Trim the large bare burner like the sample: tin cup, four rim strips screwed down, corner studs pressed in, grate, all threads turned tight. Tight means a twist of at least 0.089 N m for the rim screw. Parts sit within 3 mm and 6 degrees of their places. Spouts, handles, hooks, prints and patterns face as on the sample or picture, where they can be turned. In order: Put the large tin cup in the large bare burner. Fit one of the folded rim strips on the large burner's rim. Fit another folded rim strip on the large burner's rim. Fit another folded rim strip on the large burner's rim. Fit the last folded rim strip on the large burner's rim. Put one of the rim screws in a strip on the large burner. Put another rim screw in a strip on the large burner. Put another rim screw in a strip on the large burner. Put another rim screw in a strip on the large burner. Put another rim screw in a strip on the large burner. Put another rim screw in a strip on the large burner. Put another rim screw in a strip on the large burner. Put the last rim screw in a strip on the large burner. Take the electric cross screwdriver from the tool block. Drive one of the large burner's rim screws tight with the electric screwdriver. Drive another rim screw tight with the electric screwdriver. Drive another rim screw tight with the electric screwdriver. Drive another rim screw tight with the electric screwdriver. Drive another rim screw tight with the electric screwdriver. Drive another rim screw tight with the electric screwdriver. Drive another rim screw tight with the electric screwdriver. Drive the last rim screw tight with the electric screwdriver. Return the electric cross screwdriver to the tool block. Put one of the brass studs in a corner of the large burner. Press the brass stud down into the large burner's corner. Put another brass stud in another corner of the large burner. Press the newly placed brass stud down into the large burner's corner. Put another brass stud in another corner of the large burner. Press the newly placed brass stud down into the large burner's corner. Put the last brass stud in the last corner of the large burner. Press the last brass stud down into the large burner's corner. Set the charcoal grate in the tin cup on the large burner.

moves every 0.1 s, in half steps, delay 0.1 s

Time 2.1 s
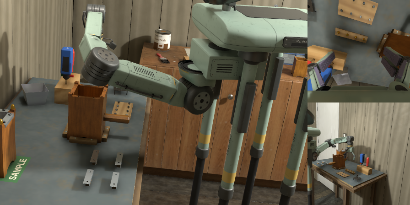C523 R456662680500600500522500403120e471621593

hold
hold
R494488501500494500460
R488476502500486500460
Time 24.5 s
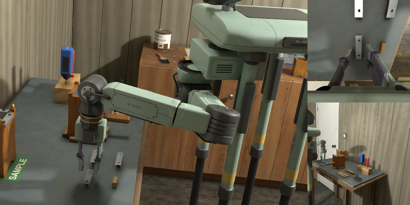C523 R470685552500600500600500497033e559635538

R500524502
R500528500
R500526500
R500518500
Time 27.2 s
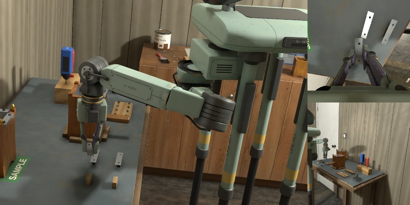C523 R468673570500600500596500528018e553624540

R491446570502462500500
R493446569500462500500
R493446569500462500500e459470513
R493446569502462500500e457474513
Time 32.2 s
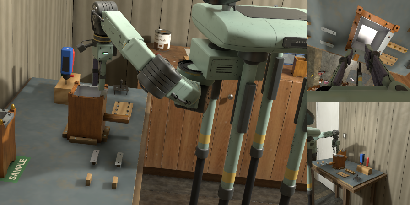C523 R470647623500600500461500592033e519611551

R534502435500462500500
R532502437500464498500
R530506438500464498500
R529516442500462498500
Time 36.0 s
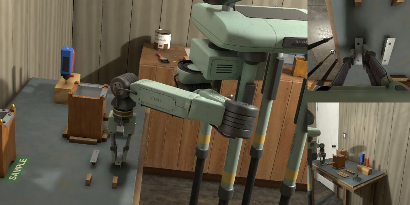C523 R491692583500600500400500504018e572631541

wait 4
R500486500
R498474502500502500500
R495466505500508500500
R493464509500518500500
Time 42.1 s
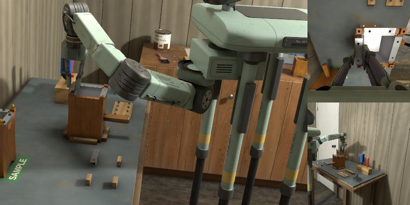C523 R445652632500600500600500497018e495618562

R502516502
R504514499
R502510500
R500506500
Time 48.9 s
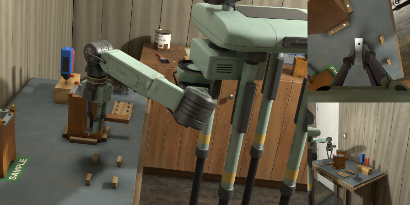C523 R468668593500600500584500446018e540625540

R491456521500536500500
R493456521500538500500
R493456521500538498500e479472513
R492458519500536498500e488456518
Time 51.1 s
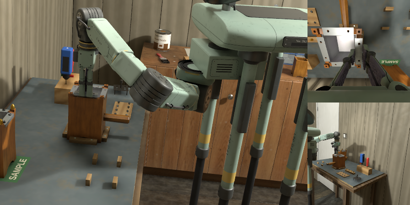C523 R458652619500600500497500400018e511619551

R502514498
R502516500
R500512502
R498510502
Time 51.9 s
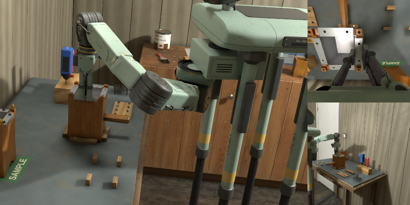C523 R458655619500600500497500400018e511621550

R500500500
hold
hold
hold
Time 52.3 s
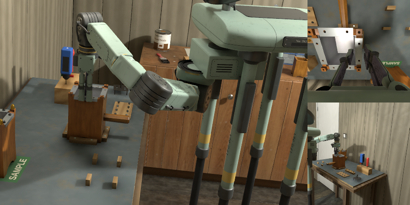C523 R458655619500600500497500400030e510621550

R500488500
R502474504
R508464519
R515464538498500500490
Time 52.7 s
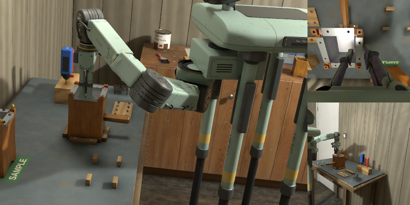C523 R459651620500600501497501400030e510619551

R524478565
R535496588500500500500e472464536
R539506598e469464540
R538506596e465464545
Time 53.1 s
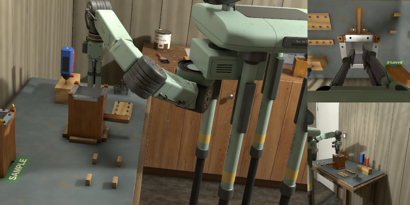C523 R465648637500600500497499400020e504611559

R538508596e446484551
R538514596e434500555
R533532588e428520554
R530552577e432530551
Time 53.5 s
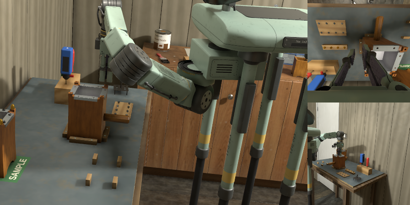C523 R473652657500600499497499400020e491609571

R526574563e445530541
R520586550e458530532
R515594540e451556528
R512594535e453562528
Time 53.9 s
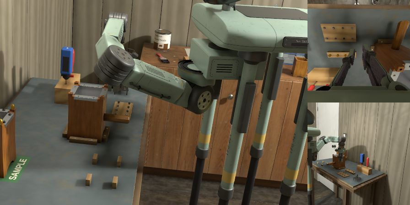C523 R478669669500600499497499400020e480617579

R512592529
R509582521
R505558511
R502536504
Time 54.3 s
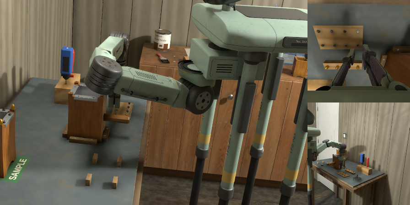C523 R480687673500600500497500400020e474625583

R500516500
R500506500
hold
hold
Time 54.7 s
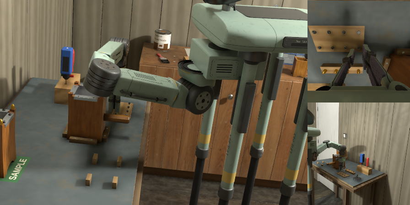C523 R480689674500600500497500400020e473626583

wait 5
R498508500
R498518500
R500522502
R500518502
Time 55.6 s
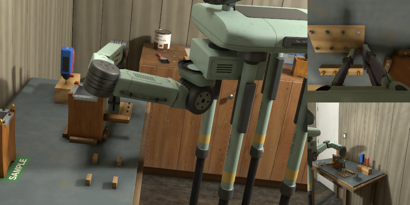C523 R479692674500600500497500400020e473628584

R500510500
hold
hold
R500500500500500500479
hold
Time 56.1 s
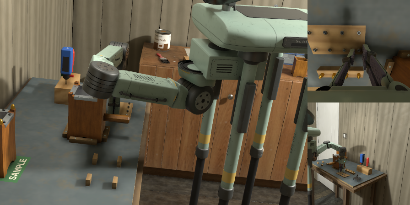C523 R479694674500600500497500400020e473628584

hold
hold
hold
hold
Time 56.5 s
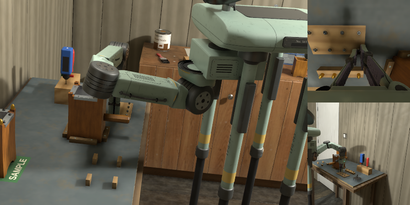C523 R479694674500600500497500400008e473628584

hold
hold
hold
hold
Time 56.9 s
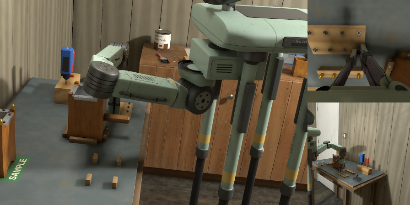C523 R479694674500600500497500400008e473628584

R500488500
R500472500
R499446496
R497424492
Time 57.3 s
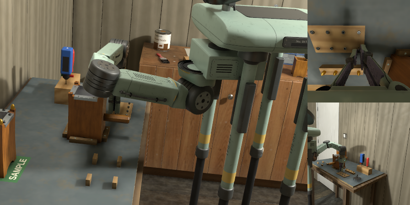C523 R479687674500600500497500400007e474626583

R494408483
R493402475
R490400469
R489404463
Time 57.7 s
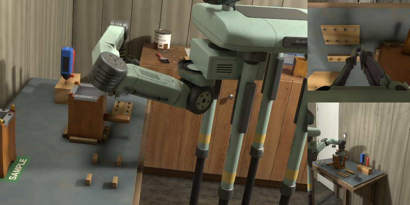C523 R478667669500600501497500400007e479619579

R487406457
R484412450
R480434434
R473456415e545506444
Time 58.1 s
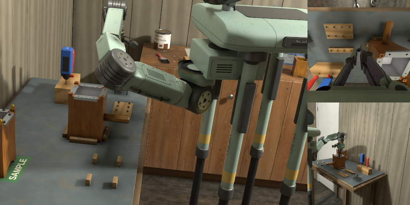C523 R475649658500600501497501400007e486616572

R470480403e566500433
R469494401e570502435
R469500401e577498440
R470500403e572500448
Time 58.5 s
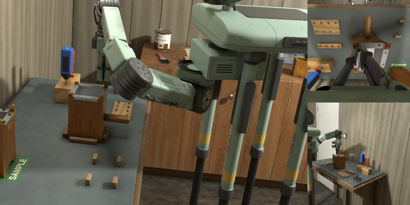C523 R468646637500600501497501400007e500617558

R470500405e575492456
R473502417e558498466
R482508442
R491512473
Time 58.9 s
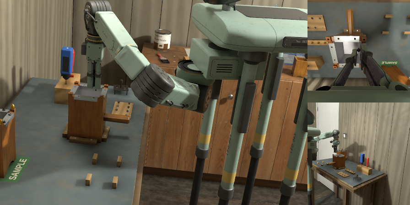C523 R463647620500600501497501400007e512617551

R497510490
hold
R500502500
hold
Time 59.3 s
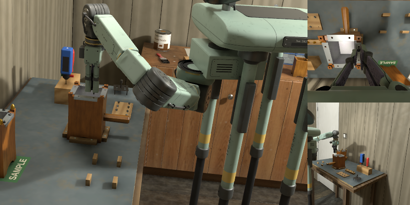C523 R463648618500600500497500400007e513618550

hold
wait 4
R500506500
R500512500
R500512500e510498497
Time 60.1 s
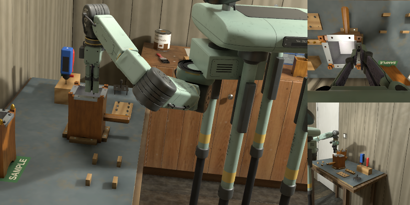C523 R463649618500600500497500400007e513619550

R500510500e516488498
R500508500e516482500
R500508500e514484500
R500508500e510492499
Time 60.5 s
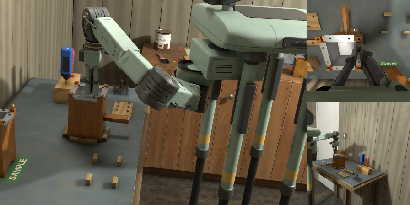C523 R463651618500600500497500400007e516616550

R500508500
hold
R500502500
hold
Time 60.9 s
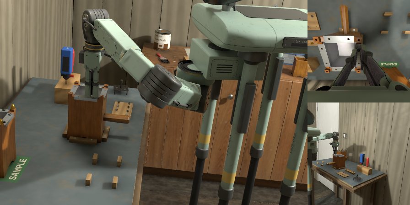C523 R463652618500600500497500400008e516616550

hold
R500502500500500500512
hold
hold
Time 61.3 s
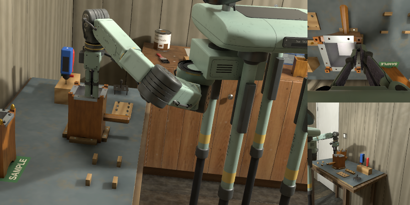C523 R463652618500600500497500400011e516616550

hold
hold
hold
R500494500
R500482500
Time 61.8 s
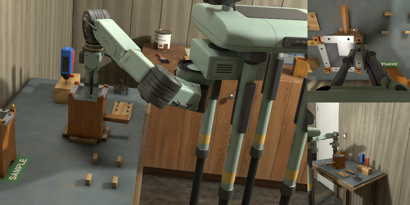C523 R463653618500600500497500400020e516616550

R505470511
R516466530
R529478553
R540494576
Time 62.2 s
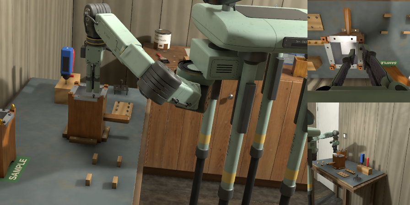C523 R465647622500600500497500400020e514611553

R546508589
R546512593e448488537
R546512591e439496540
R546516591e429504547
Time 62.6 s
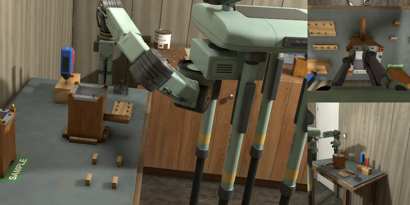C523 R474648641500600499497499400020e504607561

R545528587e422518550
R540548578e424528550
R532570562e441524542
R527586551e440542536
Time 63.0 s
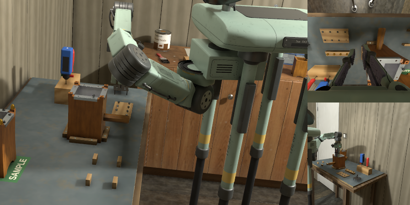C523 R483656659500600499497499400020e489611572

R521592542e444550533
R519594540
R519590538
R519582536
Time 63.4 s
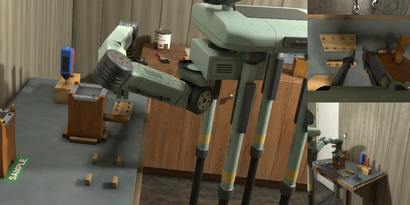C523 R488676668500600499497499400020e479618580

R516568528
R508544515
R502524504
R500510500
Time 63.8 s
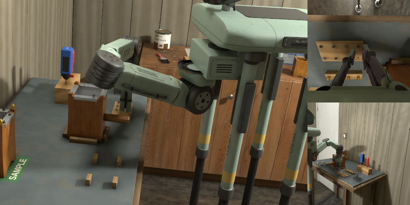C523 R491688673500600499497499400020e475621585

hold
hold
R500500500
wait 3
R500508500
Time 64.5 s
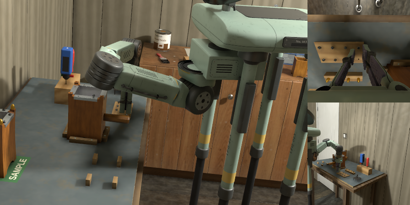C523 R491689673500600500497500400020e475621585

R500518500
R500522500
R500520500
R500512500
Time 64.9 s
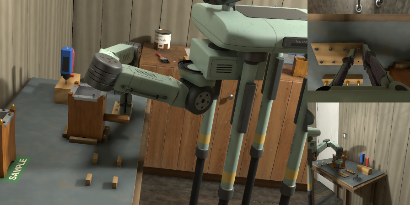C523 R491693673500600500497500400020e474623585

hold
hold
R500500500500500500480
hold
hold
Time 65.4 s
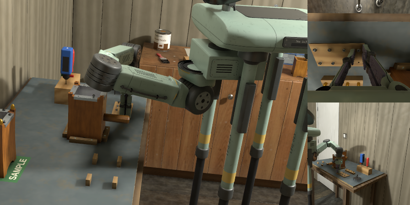C523 R491694673500600500497500400014e474623585

hold
hold
hold
hold
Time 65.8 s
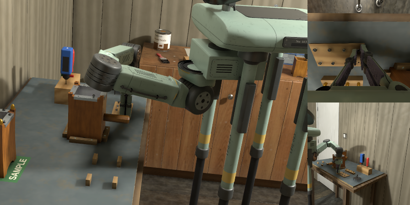C523 R491694673500600500497500400008e474623585

hold
hold
hold
R500486500
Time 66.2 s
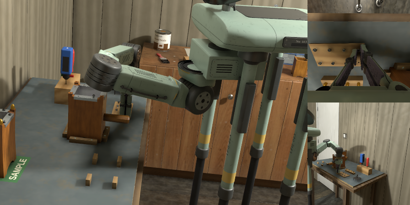C523 R491694673500600500497500400007e474623585

R500470498
R493446495
R488426487
R479410478
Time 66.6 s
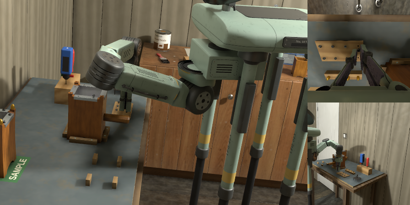C523 R489683672500600500497500400007e477619582

R472406471
R468404468
R468406468
R465406466
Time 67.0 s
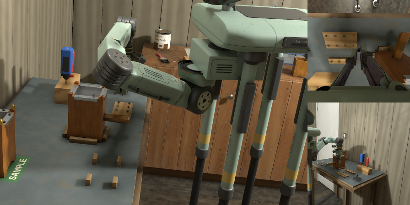C523 R483663666500600500497500400007e483616576

R463410460
R451432450e525494473
R440452439e524506467
R433476434e520520465
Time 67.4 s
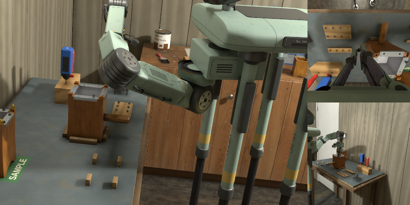C523 R473647655500600500497500400007e488615570

R438494437e526512466
R458508457e529496474
R477514477e524490483
R491512493e511494493
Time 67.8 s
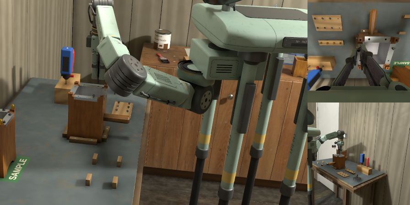C523 R464648645500600500497500400007e493615565

R498506498
R500502500
hold
hold
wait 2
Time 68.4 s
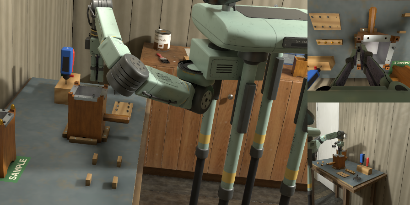C523 R464648645500600500497500400007e493615565

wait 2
R500506500
R498512500
R498512498
R500510498
R500510500
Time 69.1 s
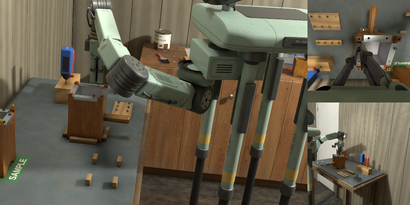C523 R463650645500600500497500400007e493617564

R500508500
R500508500
R500508500
hold
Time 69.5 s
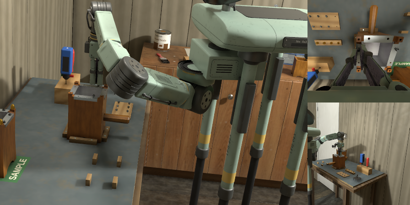C523 R463652645500600500497500400007e493617564

hold
hold
hold
R502502500
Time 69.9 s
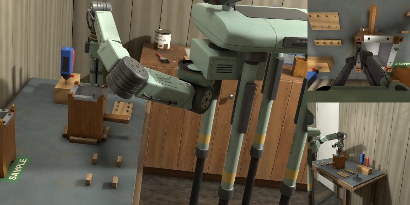C523 R463652645500600500497500400007e493617564

R502496500
hold
hold
R500502500
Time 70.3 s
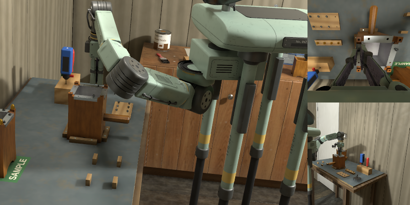C523 R464651645500600500497500400007e493617564

R500504500
R500508500
R500508500
hold
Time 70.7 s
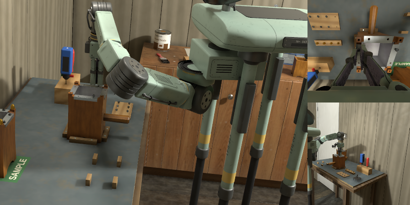C523 R464652645500600500497500400007e493618564

hold
R498502500500500500512
hold
R500502500
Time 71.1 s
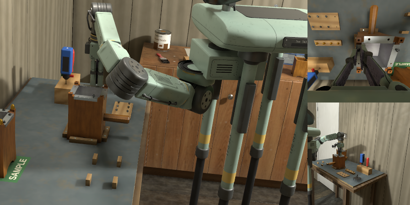C523 R464652645500600500497500400009e493618564

hold
R500498500
R500486500
R500476502
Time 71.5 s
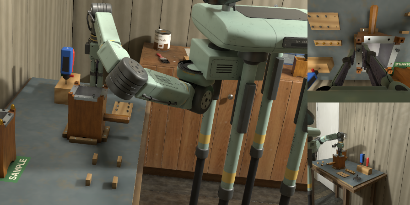C523 R464652645500600500497500400020e493617564

R505468507500494500500
R508470517500486500500
R514486528500476500500
R519504538500468500500
